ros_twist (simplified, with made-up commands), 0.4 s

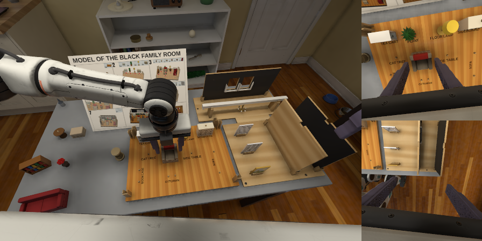R 330 -410 288, 0 0 -100, 5 -100 0, 128. L 371 50 87, 5 0 -100, 16 -99 1, 66. Base. Head 2 54. Camera 143 2 565, 59 2 -81, 3 -100 0

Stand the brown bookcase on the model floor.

right_twist: {linear: {x: 0.000, y: 0.000, z: 0.000}, angular: {x: 0.00, y: 0.00, z: 0.00}}
right_gripper: {position: 0.128}
left_twist: {linear: {x: 0.004, y: 0.001, z: 0.055}, angular: {x: 0.00, y: 0.00, z: 0.00}}
left_gripper: {position: 0.066}
cmd_vel: {linear: {x: 0.000, y: 0.000}, angular: {z: 0.000}}
head: {pan: 0.00, tilt: 0.00}
